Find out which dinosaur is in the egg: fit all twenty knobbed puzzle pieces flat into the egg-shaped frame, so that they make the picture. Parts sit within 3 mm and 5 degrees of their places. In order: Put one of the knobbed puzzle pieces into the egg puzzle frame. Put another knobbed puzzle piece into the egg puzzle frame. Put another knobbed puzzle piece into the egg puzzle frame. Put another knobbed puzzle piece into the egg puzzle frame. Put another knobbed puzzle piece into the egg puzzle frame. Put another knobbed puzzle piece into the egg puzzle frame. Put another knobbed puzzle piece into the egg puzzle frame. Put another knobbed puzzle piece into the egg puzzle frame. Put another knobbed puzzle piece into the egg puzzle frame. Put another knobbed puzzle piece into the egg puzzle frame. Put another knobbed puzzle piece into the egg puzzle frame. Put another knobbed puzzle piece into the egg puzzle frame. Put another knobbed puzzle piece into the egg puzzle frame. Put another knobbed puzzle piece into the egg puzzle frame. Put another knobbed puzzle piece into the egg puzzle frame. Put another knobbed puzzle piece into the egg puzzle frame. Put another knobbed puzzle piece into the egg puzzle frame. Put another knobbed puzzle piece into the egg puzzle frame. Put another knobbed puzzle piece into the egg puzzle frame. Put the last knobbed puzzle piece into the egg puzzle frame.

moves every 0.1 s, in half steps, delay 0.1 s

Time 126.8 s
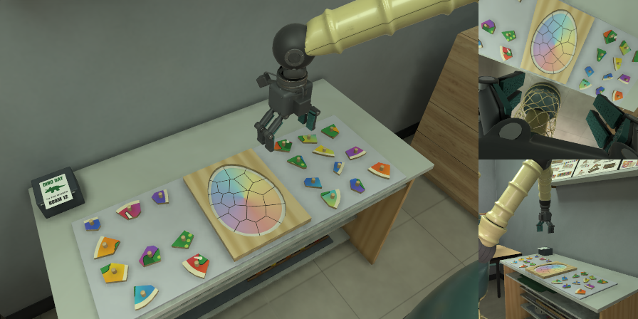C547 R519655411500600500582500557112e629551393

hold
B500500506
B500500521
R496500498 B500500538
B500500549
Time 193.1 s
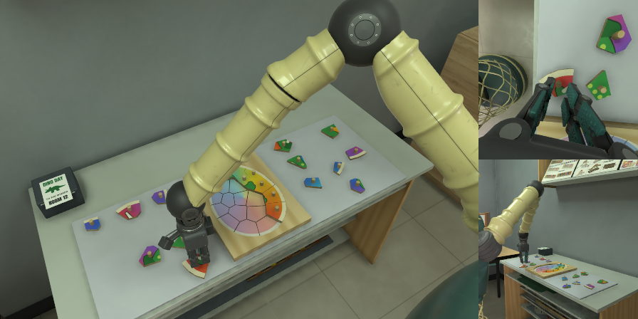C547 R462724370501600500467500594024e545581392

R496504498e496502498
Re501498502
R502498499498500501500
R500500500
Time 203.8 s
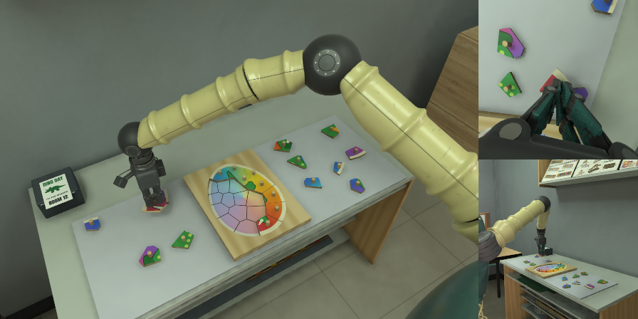C547 R432716411499600501454499589006e537605404

R621496474497406497500e597466561
R622498475497408497500e598476560
R622500475499408498500e598484557
R621502474499406498500e597490553
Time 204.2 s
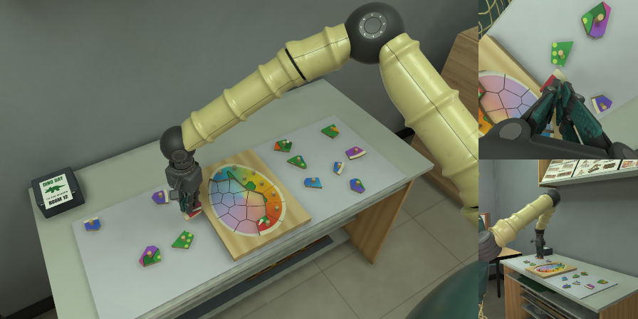C547 R458715405499600501408499539006e558595417

R621504474499406496500e596498551
R616506475499410496500e593504548
R603512478497420497500e581510541
R586520480499432498500e563514532
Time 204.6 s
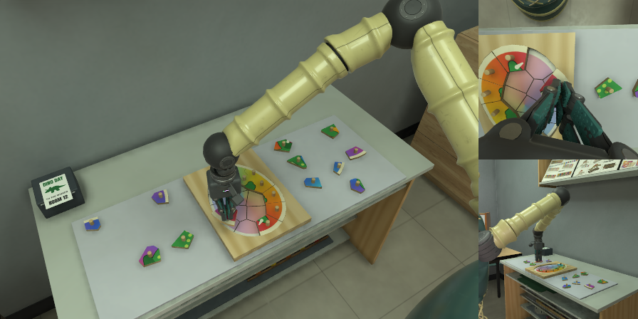C547 R484716400499600501404499472005e579594428

R560522487499452498500
R536520492499472498500
R516520497500488497500
R506520498
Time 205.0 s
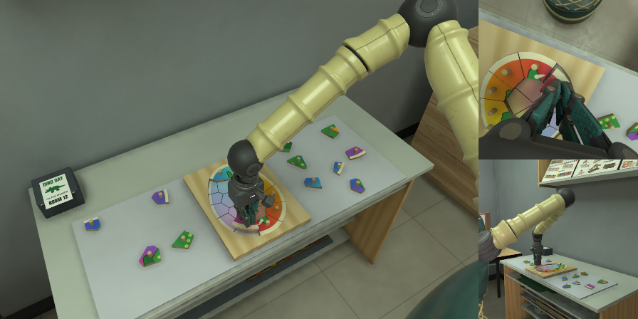C547 R495720398499600500417499444005e589596433

R499514498499500498500
R500508500
R500502500
R499500498
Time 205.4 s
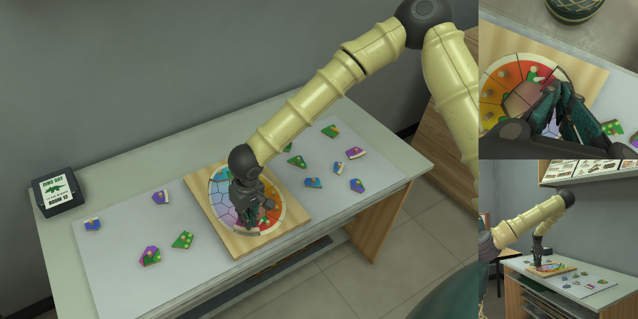C547 R495723398500600500418500443005e588597434

hold
hold
R500506500
R500514500
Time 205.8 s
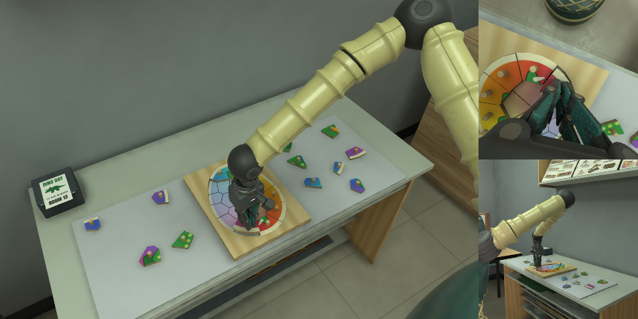C547 R495723398500600500418500443005e588597434

R500518500
R500518500
R502514496
R503510492e497506503
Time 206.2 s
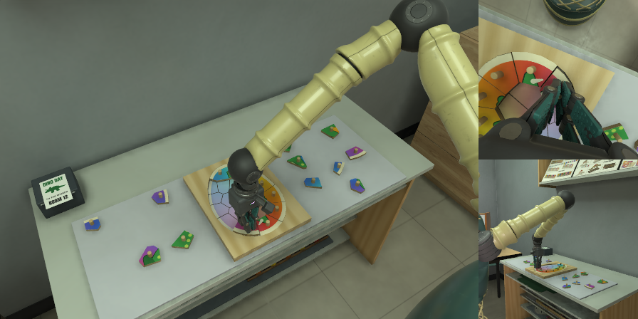C547 R495727398500600500418500443005e586599434

R503504495e501502502
Re501502502
R500502497
hold
R500502497500500500509
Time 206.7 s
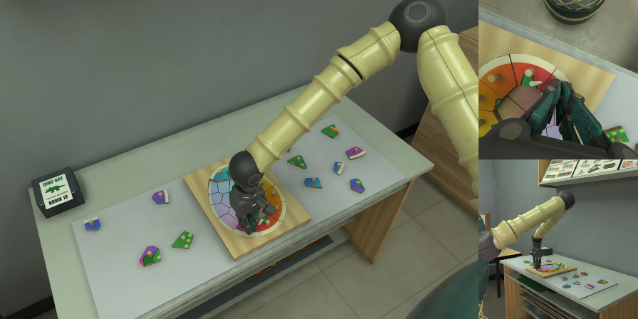C547 R495727397500600500418500443005e586599434

hold
hold
hold
R500496500
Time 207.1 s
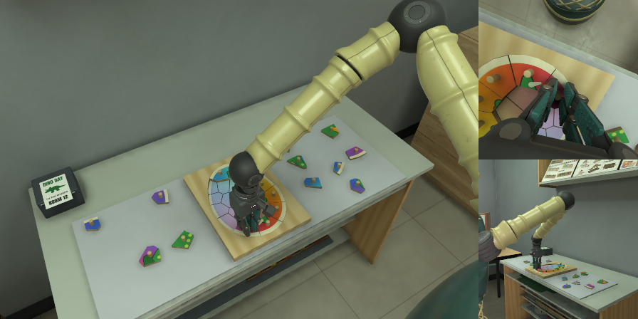C547 R496728396500600500418500443015e586600434

R501480502
R503464503500502500500
R509460508500506500500
R522466516500512500509e540486502
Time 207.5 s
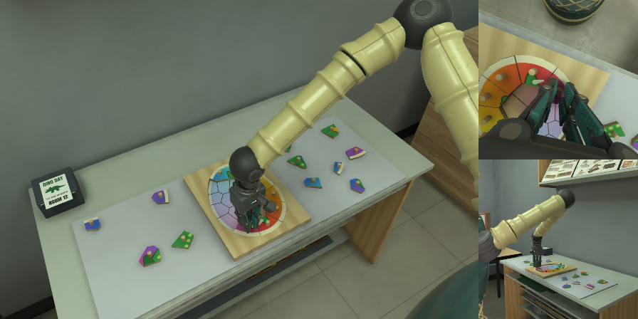C547 R496723397500600500417500444015e588597434

R542478532500520500500e556490509
R562486549500530500500e574490512
R584490565500540500500e597490513
R597494577502548499500e613494513
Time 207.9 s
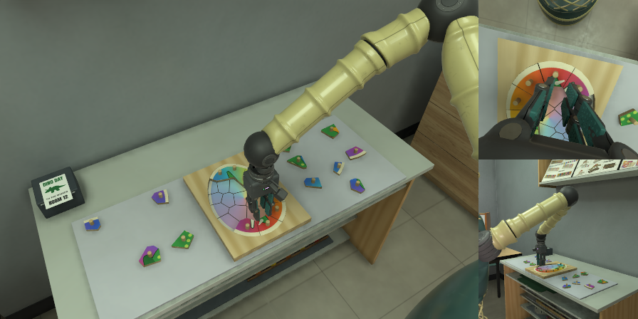C547 R507718406499600500408499460024e600594435

R603494580502550499500e618498510
R603496580499550498500e619502505
R604496582499550498500e620506501
R604498582502550499500e619512496
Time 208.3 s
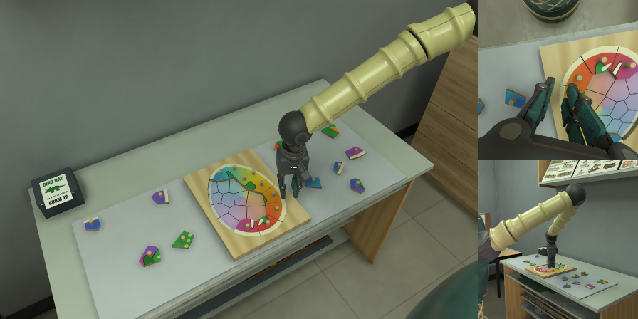C547 R529717423499600499400499497024e626594438

R605498583503552497500e618516492
R604502582500552497500e613522489
R603512580500550497500e604528488
R601522581502548499500e597534486
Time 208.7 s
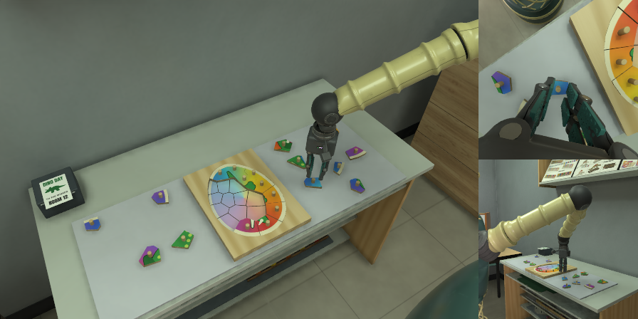C547 R551718442499600499406499535024e653598437

R590524572503544497500e580534488
R574522560502538496500e560530490
R550522541500526497500
R530520525502514499500
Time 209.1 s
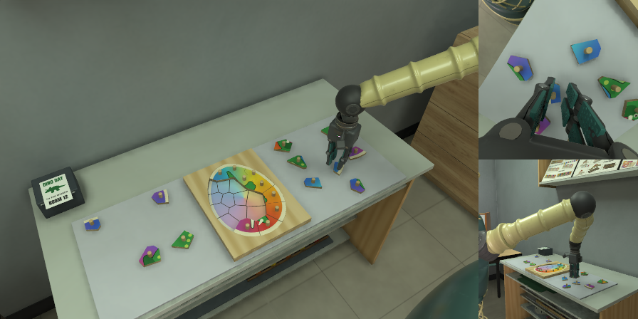C547 R569723456499600499421500561024e672607435

R513512512503506497500
R503504503
hold
R500498500500500500500
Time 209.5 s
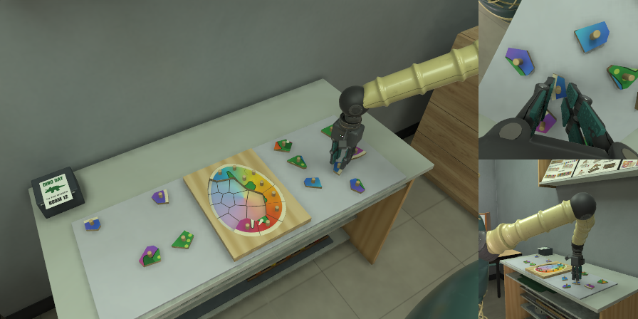C547 R572725458500600500424500565024e674608434

R500498500
R497500500
R497510500
R500518500500500500496
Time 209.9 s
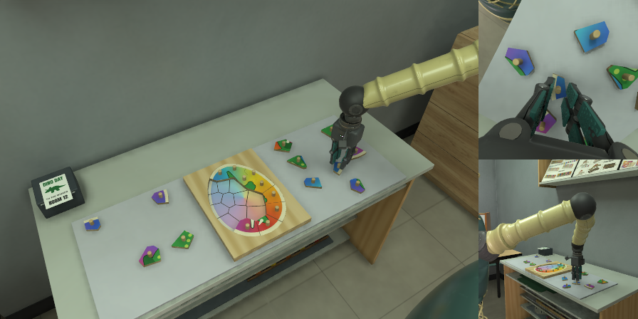C547 R572726459500600500424500565024e674608434

R503522500
R502518499
R499512498
R499506498500500500487
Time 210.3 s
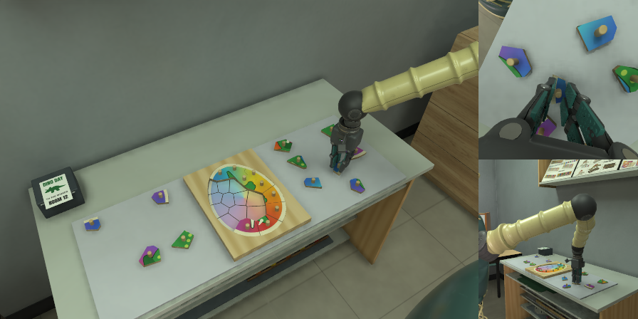C547 R572730459500600500424500565020e672609436

hold
hold
R500500500
R500496500
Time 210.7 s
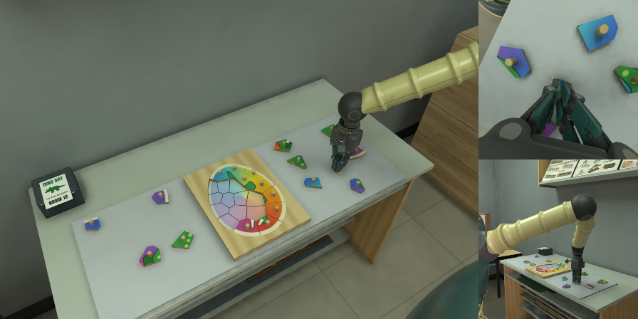C547 R572731459500600500424500565006e672609436

R500480500e512500495
R497462497500502500500e516494491
R488452495500508500500e501482492
R472452493502520499500e482470495
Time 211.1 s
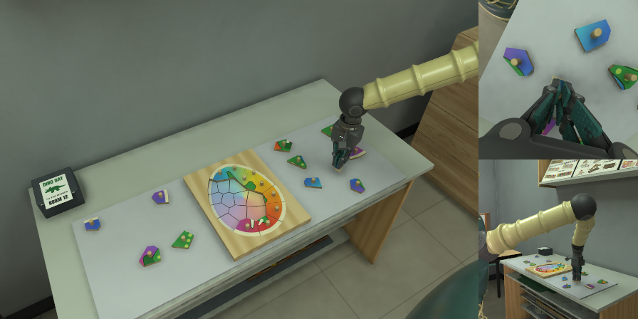C547 R572725459500600500425500566006e674609435

R448460490502538499500
R427470484500556500500
R402478480500574500500
R385482476500586500500e365440504
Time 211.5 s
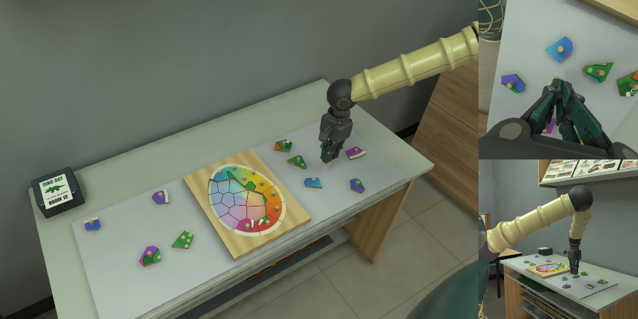C547 R559717456500600500451500587006e664600435

R378488474500590500500e358448500
R378492474500590500500e356452491
R378494474501592502500e354456482
R376496474501592502500e356464475
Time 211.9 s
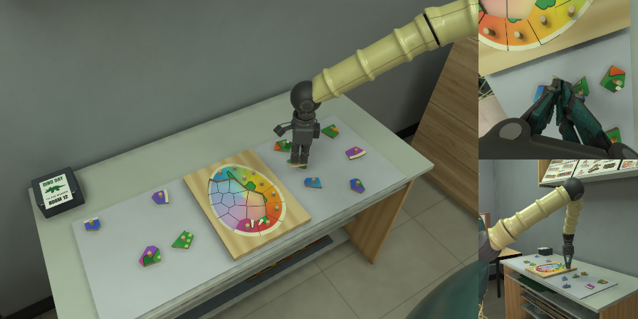C547 R533715450501600500516500599006e632587434

R377498472501592502500e356470467
R378498474501592502500e359476459
R378500474501590502500e363482453
R377500475500590503500e366488448
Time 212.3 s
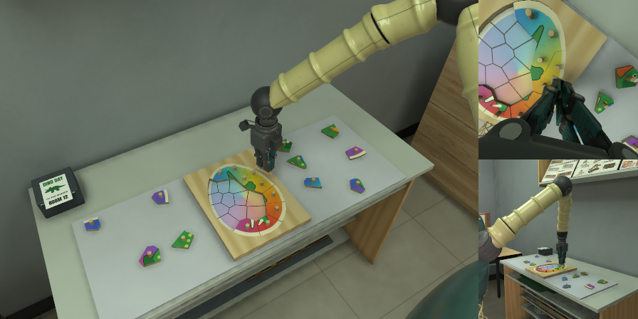C547 R506715444501600500576499566006e600581426

R378502477501592502500e370496444
R381502477501590502500e376504441
R395510478501580502500e390510445
R413516483501566502500e409516455
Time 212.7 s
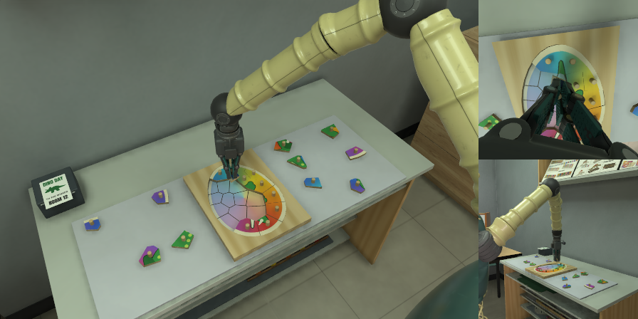C547 R480716438501600500600499504006e571580414

R440518489501546502500e438516469
R463516495501528502500
R485516498
R497516500
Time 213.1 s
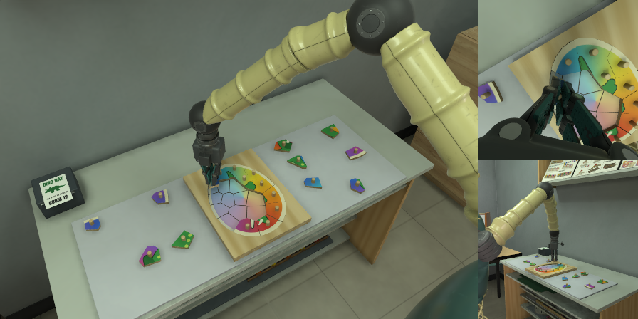C547 R469720435501600500597499474006e556584406

R503514500500500503500
R501508502
hold
R501500502
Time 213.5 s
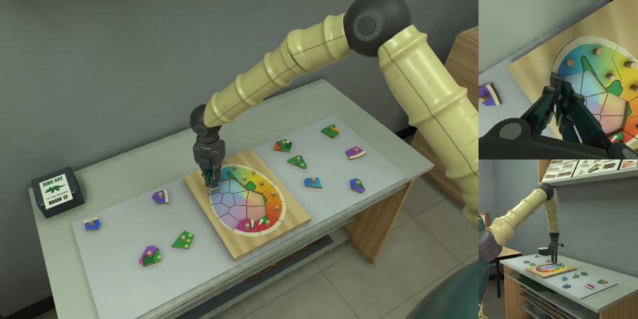C547 R469723435500600500596500474006e555585407

hold
hold
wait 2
R499500498
hold
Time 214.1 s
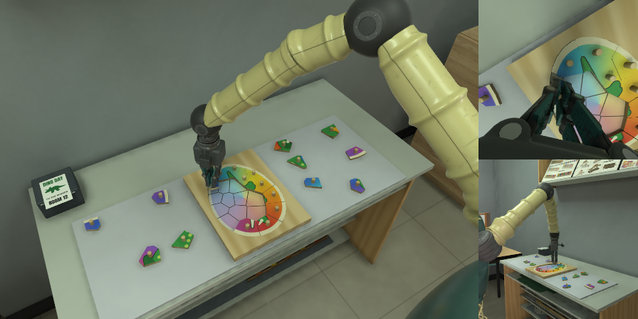C547 R469723436500600500597500474006e555585407

R500500497
R500500497
hold
R499500498
R497504500
R497512500
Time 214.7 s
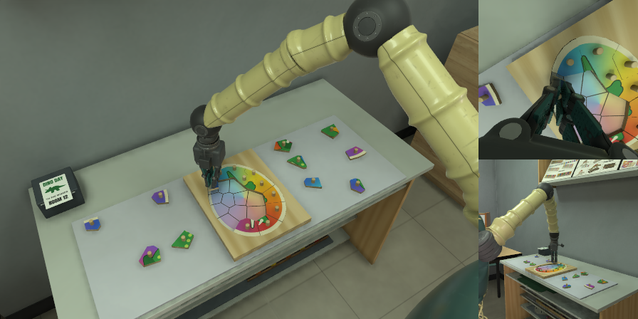C547 R469723435500600500597500474006e555585407

R499518498
R500518500
R498514501
R497512503
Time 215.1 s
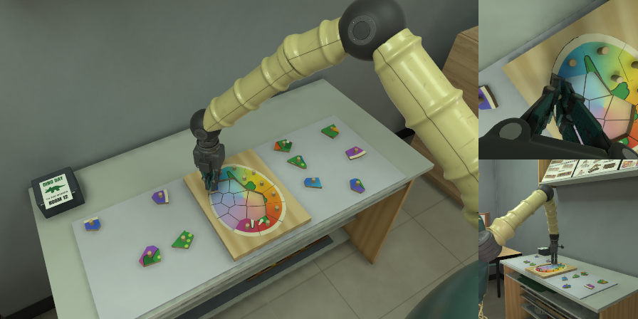C547 R469727435500600500597500474006e553587407

R497508503
hold
R498502501
hold
hold
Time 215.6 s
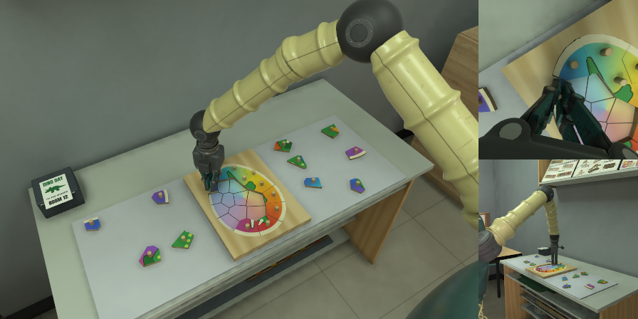C547 R468728436500600500597500474006e552589407

R500502500502500499509
hold
R500502500500500500500
hold
R501488502
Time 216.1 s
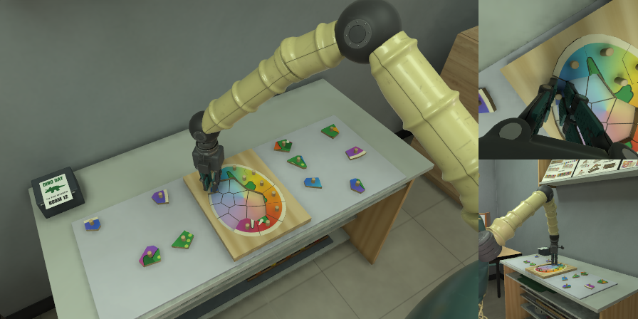C547 R468728436500600500597500474015e552589407

R500470500
R507460499500504500500
R517462498500508500500e523472496
R538472501500518500509e530468495
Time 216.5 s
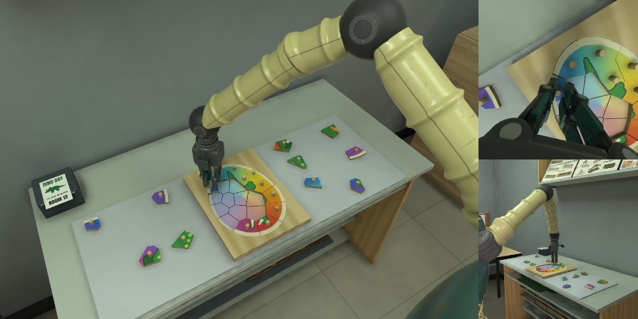C547 R469723436500600500596500473015e554585406

R565480504500530500500e536458490
R592484504500542500500e545448484
R612486506500552500500e549444480
R621492508500558500500e550446478
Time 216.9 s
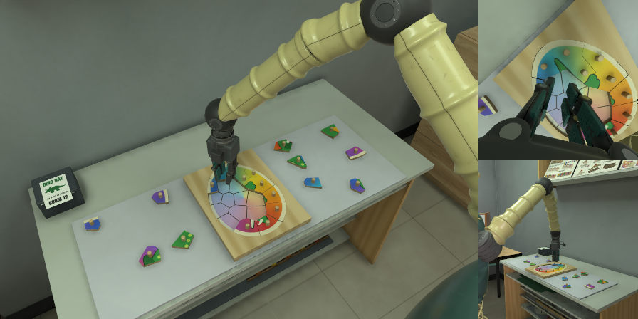C547 R482718437500600500588501453024e562576404

R626494509499560498500e548450476
R627496508499560498500e547454477
R629498507499560498500e545458479
R630506508500560497500e538466483
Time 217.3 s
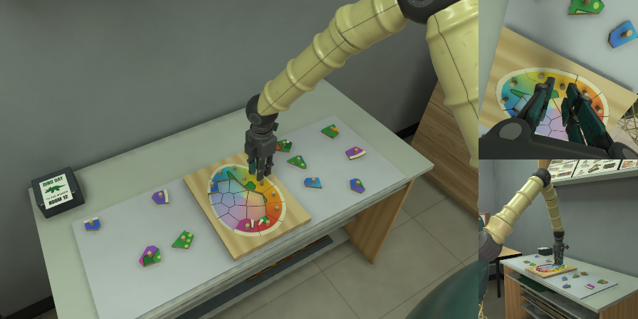C547 R509717439499600500559500420024e573565399

R627518508502560499500
R616524507502556499500
R600522505499548498500
R575522503499536498500
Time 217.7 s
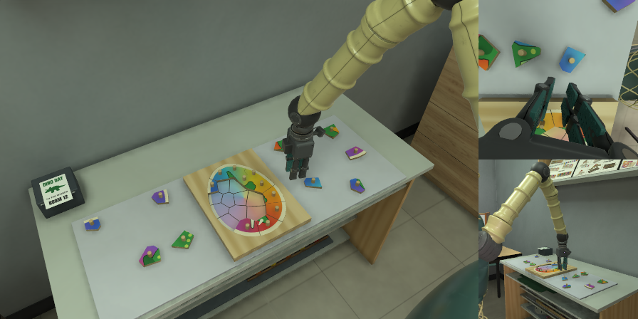C547 R536720441499600500519501402024e581559397

R549524505500524497500
R525520502500512497500
R508508501
hold
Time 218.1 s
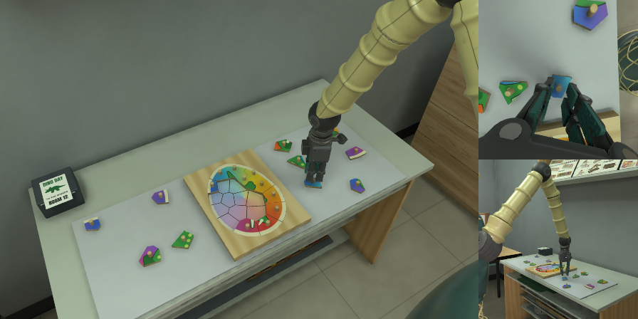C547 R548725442500600500499500400024e583560399

hold
R499500498
hold
R499502498
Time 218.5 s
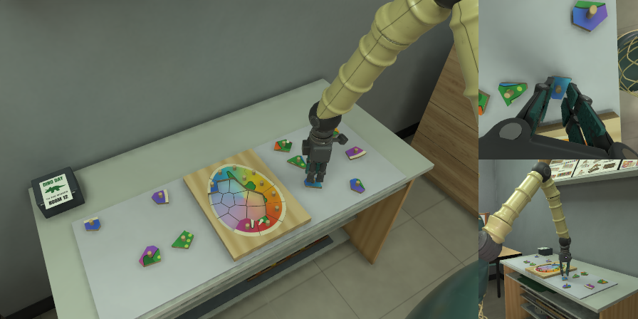C547 R548725442500600500499500400024e582560399

R499512498
R499524498500500500496
R500526500e493516517
R500520500e496512514
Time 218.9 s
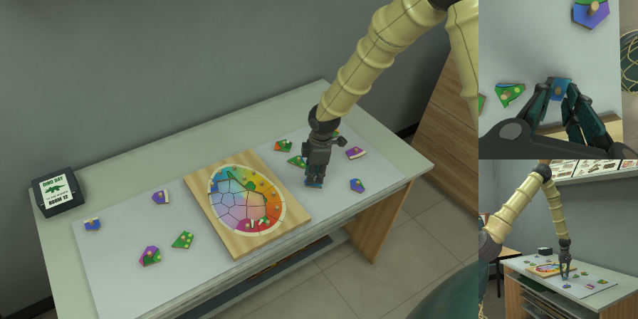C547 R548728442500600500499500400022e581562400

R500512500e497508508
R499506498500500500487e498504504
Re498502501
R500500500
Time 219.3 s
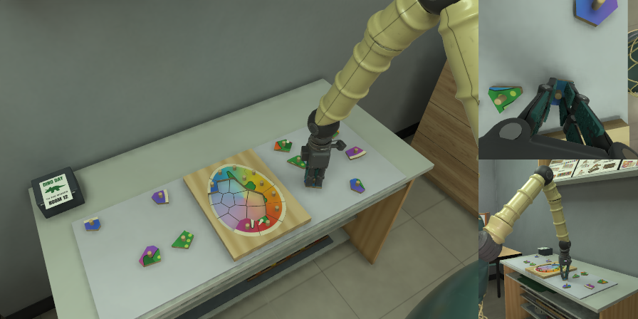C547 R548731442500600500499500400008e580564403

hold
R500496500
R500480500
R499460498
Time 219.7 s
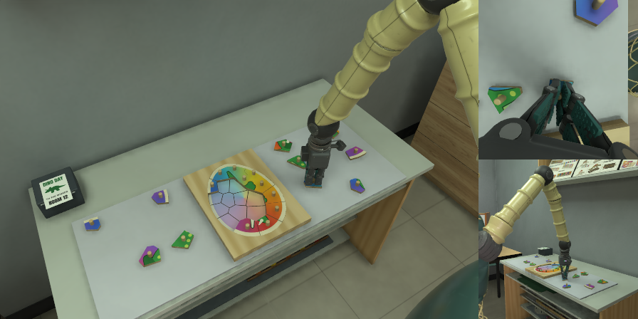C547 R548731442500600500499500400006e580564402

R487452498501492502500
R470454497500480500500e517478480
R442462495499460498500e506490489
R417470496500444500500e497500500
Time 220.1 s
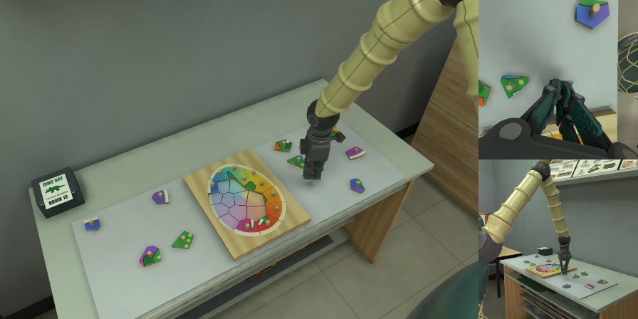C547 R545722441500600500506500400006e584559398

R393474493500426500500e489512512
R373478492500412500500e486524523
R365488491500408500500e479538534
R365496491500408500500
